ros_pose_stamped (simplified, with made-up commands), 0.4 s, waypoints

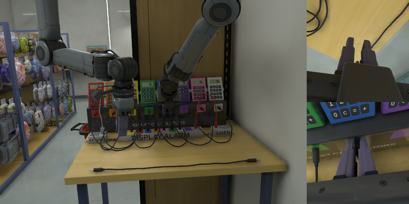R 444 75 908, 42 56 -71, 80 -60 0, 10. L 124 -45 911, -2 14 -99, -32 -94 -12, 16. Base. Camera -306 -734 1185, 62 75 -22, 76 -65 -4
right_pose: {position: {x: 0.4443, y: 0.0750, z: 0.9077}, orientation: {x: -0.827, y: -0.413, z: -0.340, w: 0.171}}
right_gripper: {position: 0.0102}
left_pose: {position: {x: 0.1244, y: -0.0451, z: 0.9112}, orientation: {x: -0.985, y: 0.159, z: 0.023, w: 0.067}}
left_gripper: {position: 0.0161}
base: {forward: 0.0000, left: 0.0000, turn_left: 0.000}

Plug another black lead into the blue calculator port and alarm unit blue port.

right_pose: {position: {x: 0.4443, y: 0.0750, z: 0.9077}, orientation: {x: -0.828, y: -0.412, z: -0.341, w: 0.171}}
right_gripper: {position: 0.0252}
